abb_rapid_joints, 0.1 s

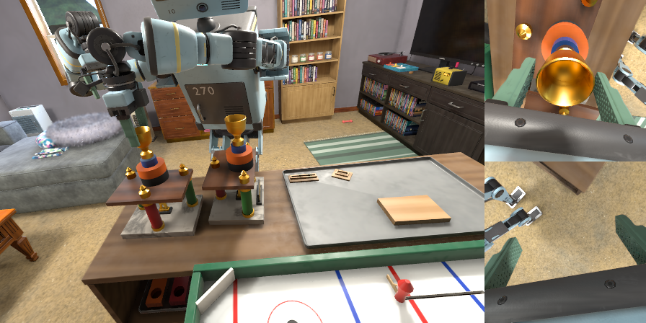R joints 99 61 -36 128 110 -111 8, 361 -266 1140, 12 23 -97, 88 -47 0, 110. L joints 124 -6 -86 48 96 -99 159, 575 -43 1075, 0 0 -100, -97 -25 0, 68. Torso joints 437. Base. Camera 1039 363 1301, -82 -25 -52, -23 97 -10
T_ROB_R: MoveAbsJ [98.6,60.7,-36.1,128.3,109.6,-111.4,8.1], vmax, fine, tool0;
T_ROB_R: g_MoveTo 110.0;
T_ROB_L: MoveAbsJ [123.5,-5.8,-86.2,48.3,96.1,-98.8,159.2], vmax, fine, tool0;
T_ROB_L: g_MoveTo 67.6;
Set_torso [437.1];
Set_base [0.0,0.0,0.0];

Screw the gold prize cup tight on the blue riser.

T_ROB_R: MoveAbsJ [97.7,60.9,-36.4,128.4,109.1,-110.9,7.7], vmax, fine, tool0;
T_ROB_L: MoveAbsJ [123.3,-6.0,-87.7,48.0,97.1,-98.0,170.2], vmax, fine, tool0;
Set_torso [440.4];
Set_base [0.1,-0.1,0.0];
